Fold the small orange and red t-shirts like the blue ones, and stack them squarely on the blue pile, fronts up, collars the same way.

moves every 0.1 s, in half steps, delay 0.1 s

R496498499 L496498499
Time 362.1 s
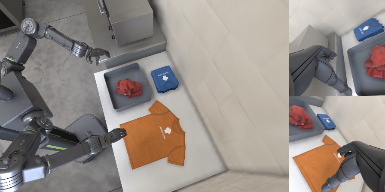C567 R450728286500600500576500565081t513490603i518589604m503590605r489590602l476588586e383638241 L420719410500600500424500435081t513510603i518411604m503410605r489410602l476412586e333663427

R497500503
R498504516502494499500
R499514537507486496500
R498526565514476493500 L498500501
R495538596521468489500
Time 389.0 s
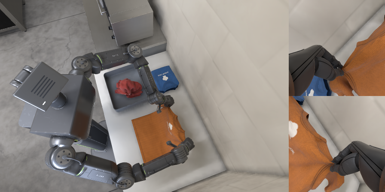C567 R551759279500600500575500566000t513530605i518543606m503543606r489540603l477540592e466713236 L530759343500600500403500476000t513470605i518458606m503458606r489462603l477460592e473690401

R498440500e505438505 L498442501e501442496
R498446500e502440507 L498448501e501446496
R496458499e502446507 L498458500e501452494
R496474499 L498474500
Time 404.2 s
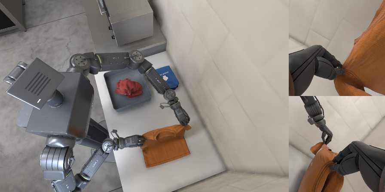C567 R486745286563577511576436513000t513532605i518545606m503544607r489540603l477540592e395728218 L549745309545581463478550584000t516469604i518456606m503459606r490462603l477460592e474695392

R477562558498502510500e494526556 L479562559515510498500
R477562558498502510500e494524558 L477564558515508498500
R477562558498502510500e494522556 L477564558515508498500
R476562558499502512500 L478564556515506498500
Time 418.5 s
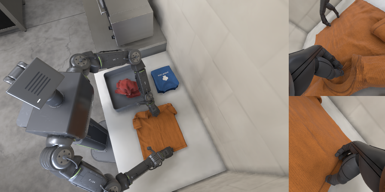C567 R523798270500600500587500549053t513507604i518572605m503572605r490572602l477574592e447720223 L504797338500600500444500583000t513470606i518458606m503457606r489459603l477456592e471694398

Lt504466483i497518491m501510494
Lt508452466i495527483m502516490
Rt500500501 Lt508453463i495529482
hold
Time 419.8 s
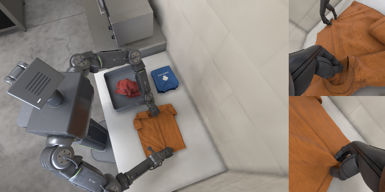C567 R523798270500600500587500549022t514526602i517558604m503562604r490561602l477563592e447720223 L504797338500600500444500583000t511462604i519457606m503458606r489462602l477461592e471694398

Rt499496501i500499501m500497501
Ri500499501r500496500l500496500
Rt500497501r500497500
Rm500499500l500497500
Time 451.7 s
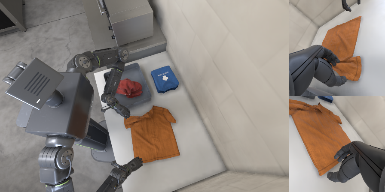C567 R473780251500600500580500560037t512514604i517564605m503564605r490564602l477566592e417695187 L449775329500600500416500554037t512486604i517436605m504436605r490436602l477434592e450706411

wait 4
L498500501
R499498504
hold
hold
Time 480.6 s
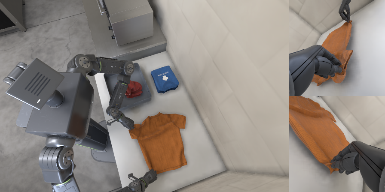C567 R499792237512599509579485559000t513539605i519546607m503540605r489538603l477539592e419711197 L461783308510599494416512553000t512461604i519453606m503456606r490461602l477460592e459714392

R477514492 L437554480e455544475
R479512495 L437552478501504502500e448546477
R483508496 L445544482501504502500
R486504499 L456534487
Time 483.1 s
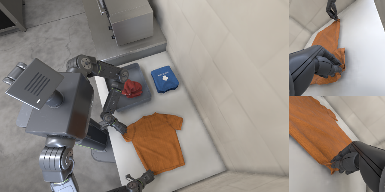C567 R495794236511599508579486560000t513539605i519546607m503540605r489538603l477539592e410719204 L447795304507600495418509557000t512461604i519453606m503456606r490461602l477460592e449725385

Re479532544
hold
hold
hold
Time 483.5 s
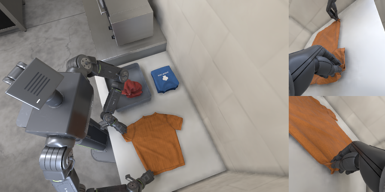C567 R495795235511599508579486560000t513539605i519546607m503540605r489538603l477539592e405725212 L447795304507600495418509557000t512461604i519453606m503456606r490461602l477460592e449725385

hold
R492498500 L497500503
R484498498 L495500505
R472498497 L490500506
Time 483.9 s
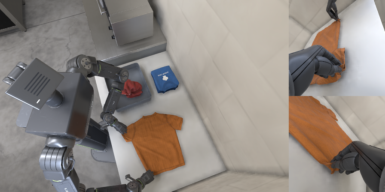C567 R494795235511599508579486560000t513539605i519546607m503540605r489538603l477539592e405725212 L447795304507600495418509557000t512461604i519453606m503456606r490461602l477460592e449725385

R464498497 L488498505
R457498498 L486498507
R455500497 L485498509
R453500497 L485500509
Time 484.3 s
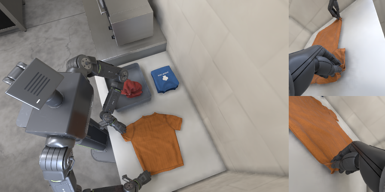C567 R489795235511599508579486560000t513539605i519546607m503540605r489538603l477539592e401724211 L445795305507600495418509557000t512461604i519453606m503456606r490461602l477460592e448725386

R455500497 L485500509e485504511
R462498497 L488500507e481506512
R467498498 L490500506e478506513
hold
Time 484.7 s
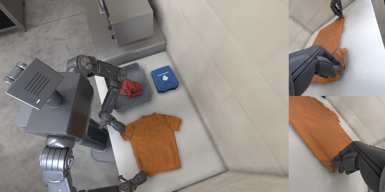C567 R482795234511599508579486560000t513539605i519546607m503540605r489538603l477539592e395721209 L443795306507600496418509557000t512461604i519453606m503456606r490461602l477460592e445726388

hold
hold
hold
hold
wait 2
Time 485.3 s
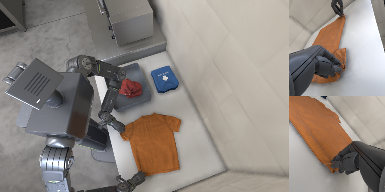C567 R481795234511599508579486560000t513539605i519546607m503540605r489538603l477539592e394721209 L443795306507600495418509557000t512461604i519453606m503456606r490461602l477460592e444726388

R498496501500502502500 L501488502
R500492502497502503500 L505476503501500502500
R501486502494504507500 L513460505503498505500
R503482503491504510500 L521450507504498507500
R505478505491504512500 L529444507504496507500
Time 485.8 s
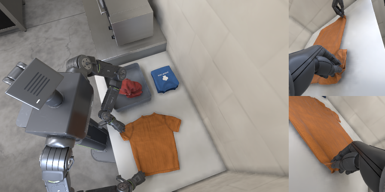C567 R481794234510599507580488559000t513539605i519546607m503540605r489538603l477539592e394721208 L444792306506600496418508556000t512461604i519453606m503456606r490461602l477460592e445725389

R507478506491506512500 L535442507506496508500
R507478504491506512500 L541444508506496508500e536472511
R509480504493508513500 L545448509504496509500e540468512
R510482502493506511500 L549452510502496509500
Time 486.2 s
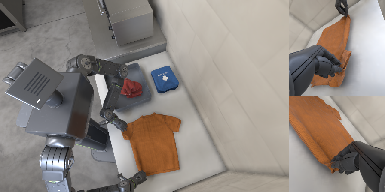C567 R482790234503600502582497557000t513539605i519546607m503540605r489538603l477539592e395721209 L450783307502600499416502555000t512461604i519453606m503456606r490461602l477460592e451720392

R512482503496506509500 L553456509500496508500
R512482503498506510500 L555460509500498508500
R514484503498506508500 L557464510500498508500
R514486503498504508500 L560468508500498508500
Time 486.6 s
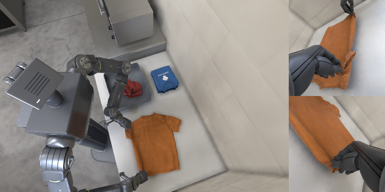C567 R483788235498600499584502555000t513539604i519546607m503540605r489538603l477539592e397722209 L457777308498600500415498553000t512461604i519453606m503456606r490461602l477460592e455716394

R516488504498504508500 L564474509500496508500
R516492504498504508500 L566482510498496508500e532464512
R517494504498504510500 L567490510498496508500
R519498505498504510500 L569498511498496510500
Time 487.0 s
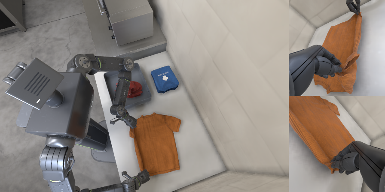C567 R486786235493600499585506553000t513539604i519546607m503540605r489538603l477539592e400723210 L467773310493600500415494552000t512461604i519453606m503456606r490461602l477460592e459711396

R521500505498504510500 L569506511500496510500
R522502503497504512500 L567514510499496512500
R520504503497504512500 L567518510499496512500
R520504503499504512500 L566522510497496512500
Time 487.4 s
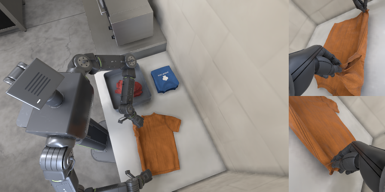C567 R489787235488599498585512551000t513540604i519546607m503539605r489538603l477539592e405724211 L477773311487599499414490550000t512461604i519453606m503456606r490461602l477460592e463707397

R519506505500504510500 L564526509498496510500e521482491
R519508505500504510500 L561528511498498510500
R519508505498502510500 L559530510500498510500
R517512504498502510500 L559534510499498512500
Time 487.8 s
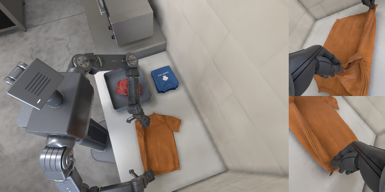C567 R492788236481598498586517549000t513541604i519546607m503539605r489538603l477539592e410725212 L487777312481598498414485549000t512461604i519453606m503456606r490461602l477460592e466704396

R517512504498502510500 L558538508499496512500
R516514504498504510500 L555542509499496512500
R514516503498504510500 L551544508499496512500
R514516503496504507500 L548548508499496512500
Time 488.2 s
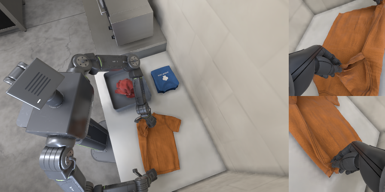C567 R495790236476597497585523548000t513541604i519546607m503539605r489538603l477539592e415726214 L496783314474597497415479548000t512460604i519453606m503456606r490461602l477460592e469703392

R514516503496504507500 L546548507499496512500
R512516503498502508500 L537544507
R508512502499502506500 L528534505499498506500
R504508501 L516522504
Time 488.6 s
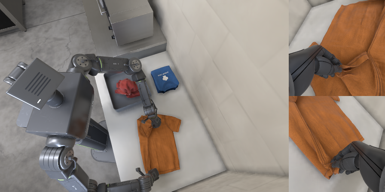C567 R497793237471596496585527545000t513541604i519546607m503539605r489538603l477539592e420727217 L504791315468595496415473546000t512460604i519453607m503456606r490461602l477460592e471704386

L508510502500500502500
L501502502
hold
hold
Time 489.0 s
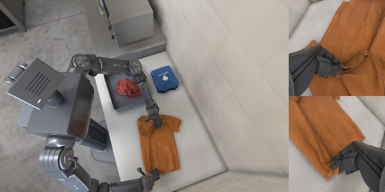C567 R498794237470595496584529545000t513541604i519546607m503539605r489538603l477539592e421727217 L506793315466594496416472546000t512460604i519453607m503456606r490461602l477460592e472705384

hold
R494500501 L498502501
R488504499 L498506501
R482506500 L498508501
R482506500 L498508500
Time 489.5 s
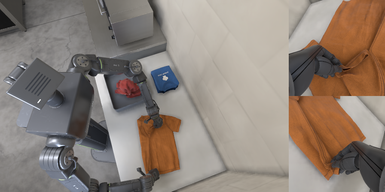C567 R497794236470595496585529545000t513541604i519546607m503539605r489538603l477539592e421727217 L506794315466594496416472546000t512460604i519453607m503456606r490461602l477460592e472705384

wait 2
R496500499
hold
L498498501
hold
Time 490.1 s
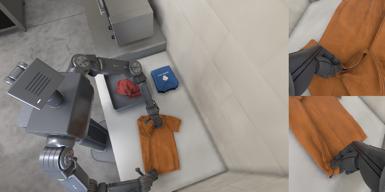C567 R495795236470595496585529545000t513541604i519546607m503539605r489538603l477539592e419727217 L506795315466594496416472546000t512460604i519453607m503456606r490461602l477460592e471706383

R498498501
Rt507540468i495469482m502489492r500502500l499502500 Lt508459468i497527484m502514491r500499500l499498500
Rt503521486i497485492m501502498r499510501l498507501 Lt504478486i498513493m501503496r499492501l498492501
Rt500493499i499507499m500513501r499518501l498520501 Lt502507499i499493499m501489499r499483501l498484501
Rt500476501i500516499m500518500r500518500l500521500 Lt501523501i499487499m501486499r499477501l500480500
Rt500471502i501513498m500517500r501511499l501516499 Lt501527501i499485499m501484500r501485500l501485499
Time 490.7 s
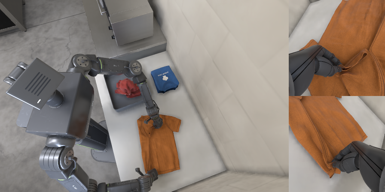C567 R495795236470595496585529545000t512542602i517550607m503543604r489547603l475547593e419727217 L506795315466594496416472546000t512460603i518451606m503452605r489454603l475452593e471706383

Rm501514500r501508499l502507499 Lt500520501i500490500m500490500r501492499
Rt500492500i500502499m500506500l501503499 Lt500507500i500497500m500497500l501496499
Rt500499500 Lt500500501
Rt500502500m500499500 Lt500498500
